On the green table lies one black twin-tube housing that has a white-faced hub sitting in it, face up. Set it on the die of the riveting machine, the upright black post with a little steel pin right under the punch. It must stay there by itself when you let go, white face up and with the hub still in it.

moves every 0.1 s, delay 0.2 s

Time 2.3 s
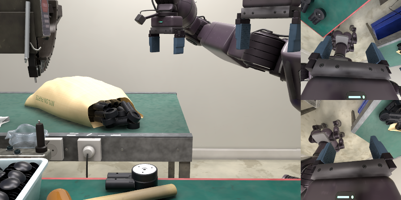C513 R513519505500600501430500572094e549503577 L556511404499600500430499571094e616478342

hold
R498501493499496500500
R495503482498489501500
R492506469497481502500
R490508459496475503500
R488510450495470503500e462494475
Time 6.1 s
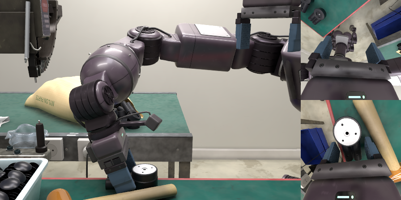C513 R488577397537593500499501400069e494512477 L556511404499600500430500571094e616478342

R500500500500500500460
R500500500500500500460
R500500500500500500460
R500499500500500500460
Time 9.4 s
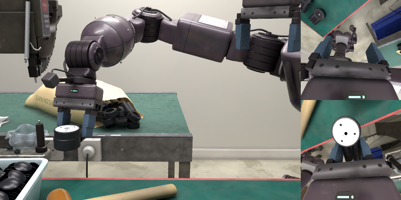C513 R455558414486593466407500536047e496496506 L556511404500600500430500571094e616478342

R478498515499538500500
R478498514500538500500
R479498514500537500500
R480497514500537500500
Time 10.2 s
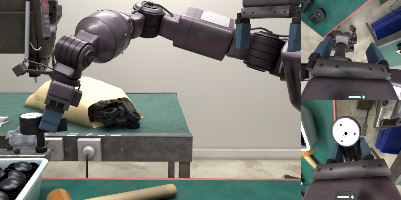C513 R438556425463593495485499599047e497493500 L556511404499600500430500571094e616478342

R495499504500510500500
hold
hold
R500500500
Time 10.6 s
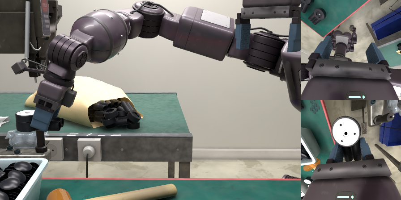C513 R435556427462593501501499600047e496493498 L556511404499600500430500571094e616478342

hold
R499501507
R498501518
R496501530
R495501538
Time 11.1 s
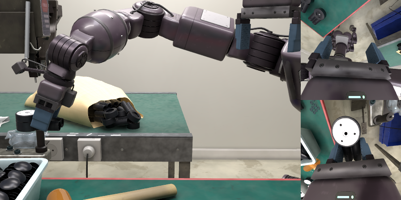C513 R435556429462593501501499600047e497493501 L556511404499600500430499571094e616478342

R495502541
R495502539
R496501532e506499524
R497501524e505498517
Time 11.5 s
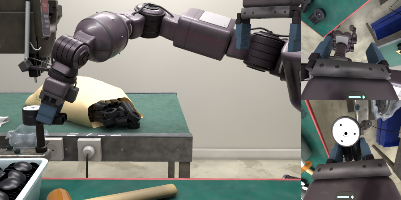C513 R433557445462593501501499600047e499494515 L556511404499600500430499571094e616478342

R498500514
R499501506
hold
hold
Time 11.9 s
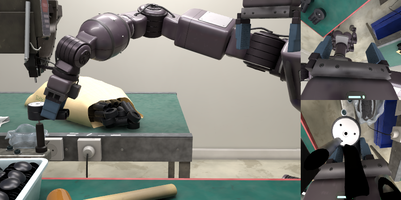C513 R432557454462593501501500600047e500493520 L556511404499600500430500571094e616478342

hold
R500503500
R500507500
R501508500
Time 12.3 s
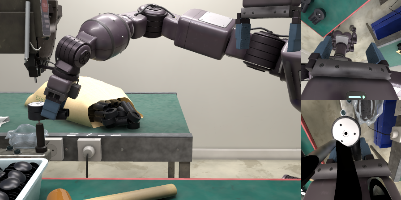C513 R432557454462593501501500600047e500494520 L556510404499600500430500571094e616478342

R501508500
R500506500
R499505500
R499503500
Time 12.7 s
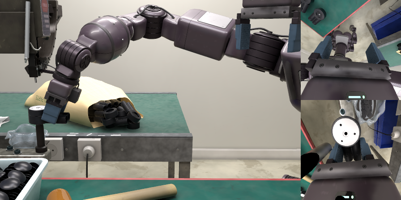C513 R432561454462593501501499600047e500494519 L556510404499600500430500571094e616478342

R498502500
R499501500
R500501500
hold
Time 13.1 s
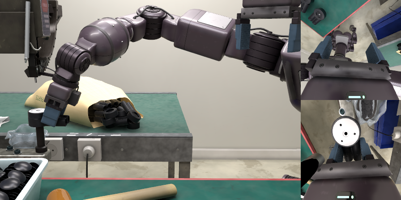C513 R432562454462593501501499600047e499495519 L556510404499600500430500571094e616478342

hold
hold
R500501500
R500504500
hold
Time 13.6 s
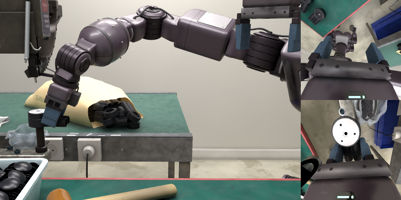C513 R432562454462593501501499600047e499495519 L556510404499600500430500571094e616478342

R500502500500500500522
hold
hold
hold
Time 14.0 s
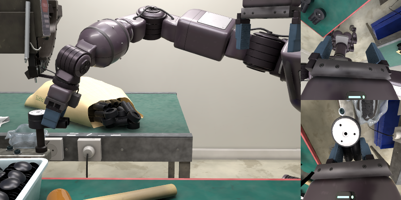C513 R432563454462592501501500600047e499495519 L556510404499600500430500571094e616478342

hold
hold
R502498500
R509493500
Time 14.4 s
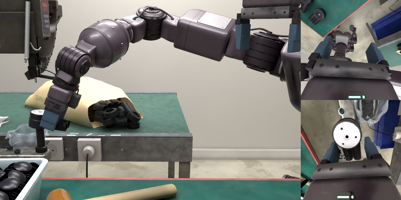C513 R432564454462593501501499600069e499495519 L556511404499600500430500571094e616478342

R519485500500500500509
R530478500
R537476500500501500520
R538478499
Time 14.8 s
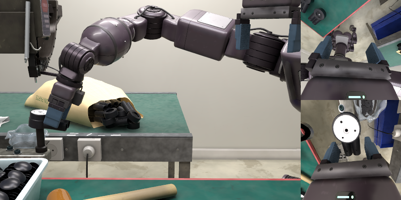C513 R438559454462593501501499600069e501494524 L556511404499600500430500571094e616478342

R536482499500500499519
R528487500
R520490500
R511495500
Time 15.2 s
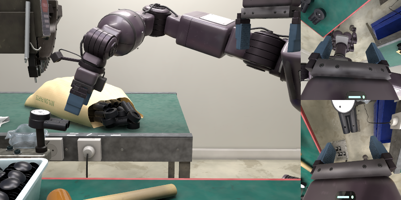C513 R453550454462593501501500600094e505493531 L556511404500600500430500571094e616478342

hold
R500500500500500500500
hold
hold
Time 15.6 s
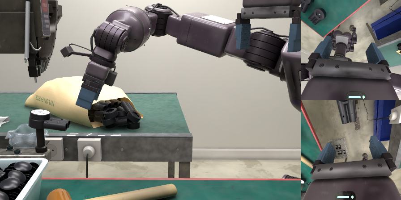C513 R457549454462593501501500600094e505493532 L556511404499600500430500571094e616478342

hold
hold
hold
hold
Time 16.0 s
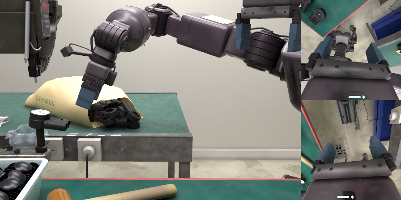C513 R457548454462593501501500600094e505493532 L556510404499600500430500571094e616478342

hold
hold
hold
hold
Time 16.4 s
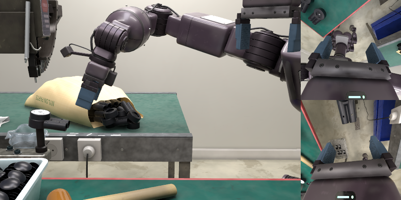C513 R457549454462593501501500600094e505493532 L556511404499600500430500571094e616478342

done
